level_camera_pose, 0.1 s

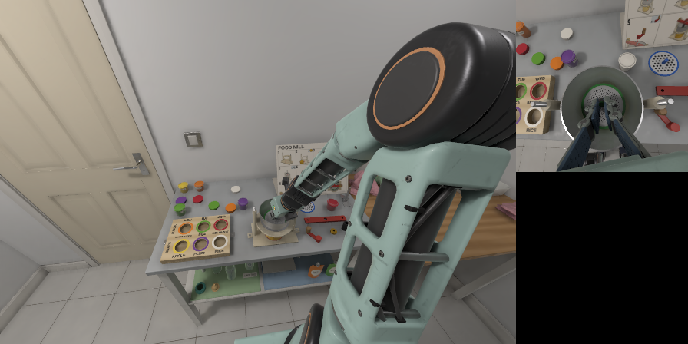R 76 574 474, -16 89 43, 94 0 34, 11. Base. Camera 1557, 0 59 80, 100 0 0
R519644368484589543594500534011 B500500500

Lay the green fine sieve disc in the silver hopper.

R519646368484589543594500534000
